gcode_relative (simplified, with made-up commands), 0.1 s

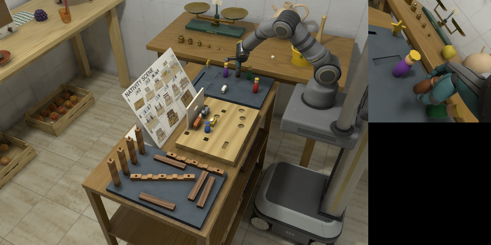R 501 -180 64, -1 0 -100, 34 -94 0, 44, tips 13 11 105, 17 67 106, 3 67 105. Base. Camera 35 1281 1052, 37 -65 -67, -89 -45 -5

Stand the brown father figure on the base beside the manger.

G91 G1 X-0.3 Y-0.2 Z-0.6 A0.0 B0.0 C0.0 S44.1
